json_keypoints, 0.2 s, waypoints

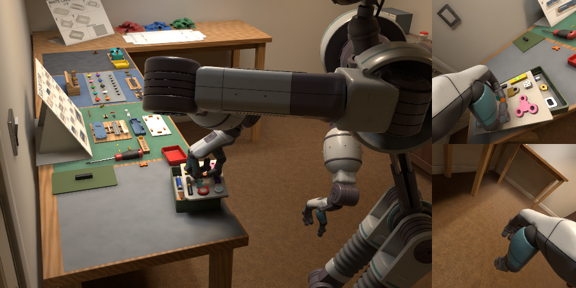R 74 -416 515, 0 -1 -100, 50 -86 1, 60, tips 21 18 153, 30 98 155, 6 98 154. L 492 -63 924, 0 2 -100, -90 -45 -1, 2, tips 24 -40 133, 27 -69 136, 9 -56 78. Base. Camera 362 1173 1676, 7 -89 -45, -100 -9 2
{"right": {"points": [74.3, -414.4, 634.6, 54.3, -381.0, 514.3, 94.4, -450.0, 514.9], "thumb": [21.5, 17.9, 153.1], "index": [29.7, 98.0, 154.7], "middle": [5.9, 98.3, 154.2]}, "left": {"points": [491.7, -65.6, 1044.4, 481.9, -67.5, 924.3, 501.4, -57.8, 924.5], "thumb": [23.9, -40.0, 133.1], "index": [27.2, -68.8, 135.7], "middle": [8.6, -55.5, 78.5]}, "base": [0.0, 0.0, 0.000]}

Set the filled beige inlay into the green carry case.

{"right": {"points": [74.2, -414.3, 634.9, 54.2, -380.8, 514.5, 94.3, -450.1, 515.2], "thumb": [22.1, 17.6, 153.1], "index": [29.7, 98.1, 154.7], "middle": [5.9, 98.4, 154.3]}, "left": {"points": [514.3, -90.4, 1043.4, 505.4, -92.1, 923.3, 523.1, -82.8, 923.5], "thumb": [26.1, -50.1, 129.1], "index": [29.2, -58.9, 129.8], "middle": [8.6, -54.7, 79.1]}, "base": [0.1, 0.2, 0.000]}
